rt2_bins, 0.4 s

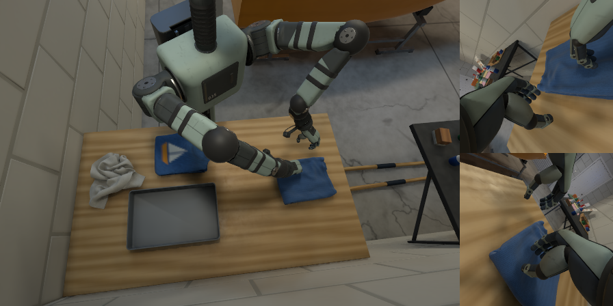R 478 106 74, 0 1 -100, 29 96 1, 30, tips 13 18 105, 18 61 106, 3 61 105, -11 61 102. L 434 234 99, 0 -1 -100, -90 -44 1, 43, tips 12 -12 104, 18 -68 105, 3 -68 105, -10 -68 102. Base. Camera 530 -274 982, -27 23 -94, 59 81 3

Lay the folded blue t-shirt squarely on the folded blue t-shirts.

0 167 95 133 134 126 153 140 128 124 128 128 131 128 128 131 128 128 131 128 124 87 123 131 124 149 109 128 129 128 128 127 128 128 127 128 128 126 128 128 128 128
